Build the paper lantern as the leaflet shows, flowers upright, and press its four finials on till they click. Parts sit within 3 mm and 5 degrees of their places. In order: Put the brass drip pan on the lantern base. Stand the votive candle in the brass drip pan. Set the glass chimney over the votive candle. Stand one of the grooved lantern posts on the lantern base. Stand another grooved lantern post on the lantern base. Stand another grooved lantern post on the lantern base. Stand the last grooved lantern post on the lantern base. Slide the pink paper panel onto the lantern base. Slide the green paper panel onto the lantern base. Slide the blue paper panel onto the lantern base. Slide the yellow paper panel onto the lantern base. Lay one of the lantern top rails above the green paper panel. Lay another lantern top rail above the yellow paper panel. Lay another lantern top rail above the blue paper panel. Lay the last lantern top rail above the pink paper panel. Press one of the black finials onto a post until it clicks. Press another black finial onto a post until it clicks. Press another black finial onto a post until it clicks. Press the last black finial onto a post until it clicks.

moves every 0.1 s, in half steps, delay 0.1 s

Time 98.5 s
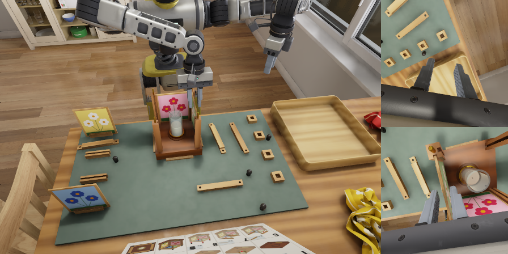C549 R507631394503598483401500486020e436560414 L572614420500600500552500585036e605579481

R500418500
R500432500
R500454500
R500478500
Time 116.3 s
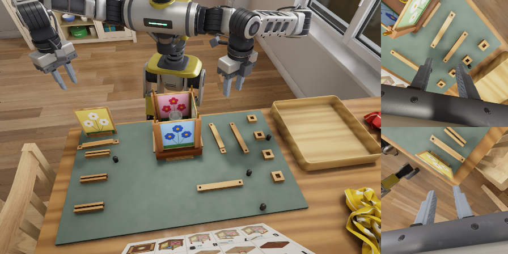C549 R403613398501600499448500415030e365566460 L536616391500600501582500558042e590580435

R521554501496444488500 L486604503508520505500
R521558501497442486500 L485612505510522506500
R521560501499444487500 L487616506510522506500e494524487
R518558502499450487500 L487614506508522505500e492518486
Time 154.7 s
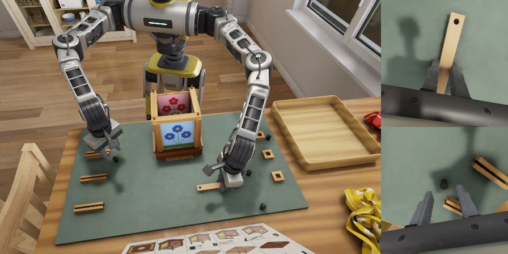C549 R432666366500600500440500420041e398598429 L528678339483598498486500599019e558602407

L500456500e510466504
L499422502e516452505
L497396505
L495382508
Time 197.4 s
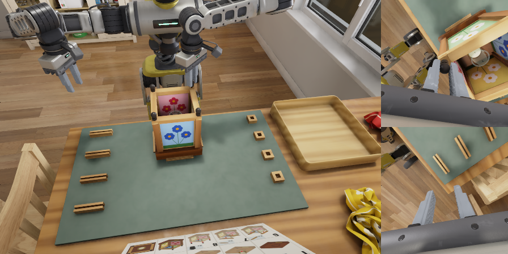C549 R409614396500600500472500404034e360585443 L504623412501600500440501420017e570562439

hold
hold
L501504498
L501508498
L500514500
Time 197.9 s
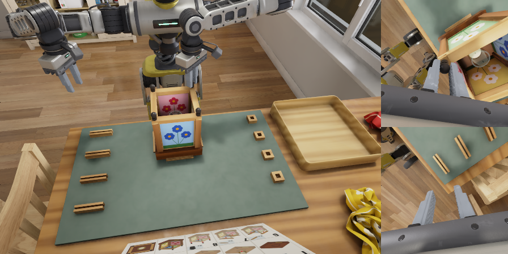C549 R408614396500600500472500404034e360585443 L504624411501600500440500420017e570562439

L500516500
L500520500
L502526501
hold
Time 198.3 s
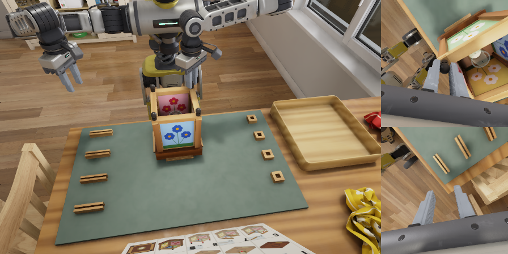C549 R408614397500600499472499404034e360585443 L504624411500600499440499420017e570562438

hold
L502512501
L502508501
L502506501
hold
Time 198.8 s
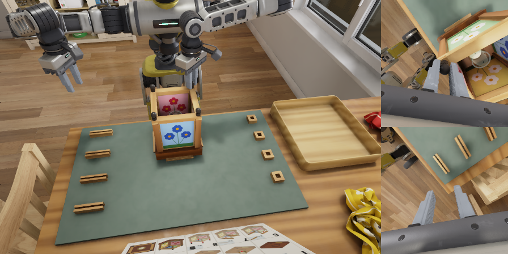C549 R408614397500600500472500404034e360585443 L504625411500600499440500420017e570563438

hold
L500500500500500500500
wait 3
L500500500500500500517
hold
hold
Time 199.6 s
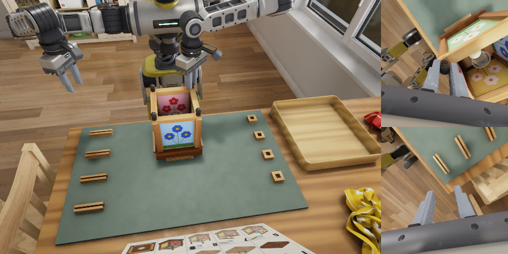C549 R409614396500600500472500404034e360585443 L504625411500600499440500420017e570563438

hold
L500494500
L500480500
L506462502
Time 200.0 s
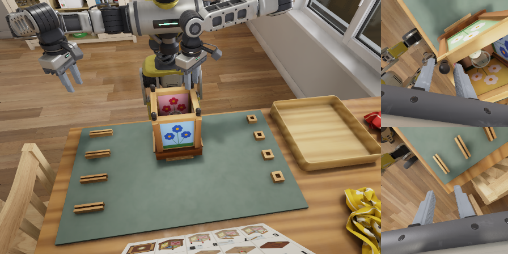C549 R409614396500600500472500404034e360585443 L504624411500600499440500420034e570562439

L522448502
L547444504501500498540
L580452508503500499540
L604464511502500501540
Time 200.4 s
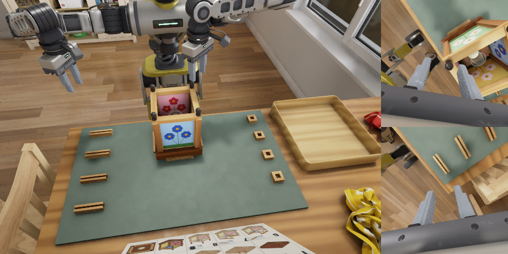C549 R408614396500600500472500404034e360585443 L509614412501600500440500420048e574560443

L612470514500500500535
L599480512
L570496509
L543508503
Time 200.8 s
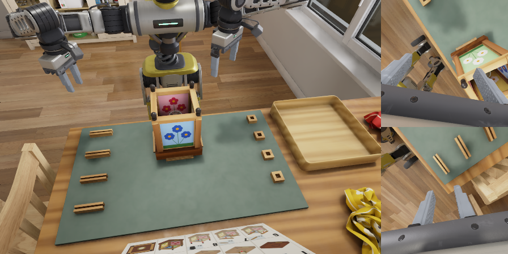C549 R409614397500600500472500404034e360585443 L533608415500600500440500420110e589564456

L518508502
hold
hold
hold
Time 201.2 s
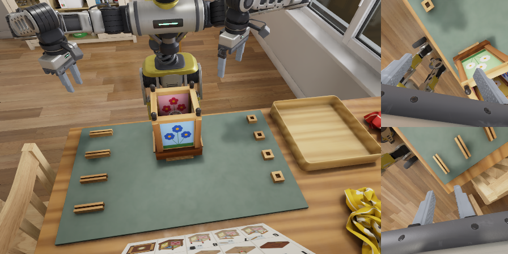C549 R408614396500600500472500404034e360585443 L537609415500600500440500420110e593566459

hold
hold
hold
hold
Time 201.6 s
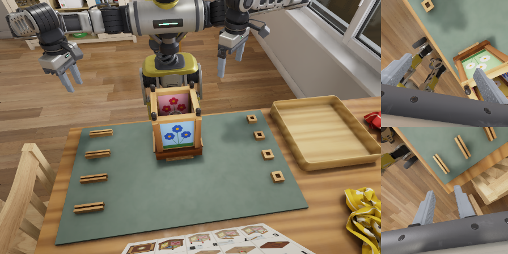C549 R409614396500600500472500404034e360585443 L537609415500600500440500420110e592566459

hold
hold
hold
hold
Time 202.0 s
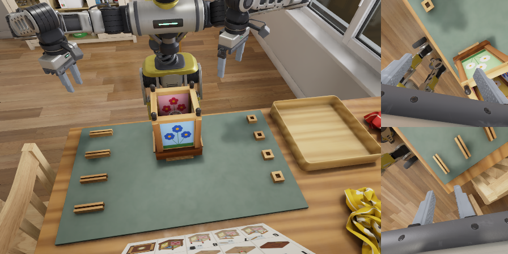C549 R409614396500600500472500404034e360585443 L537609415500600500440500420110e592566459

done
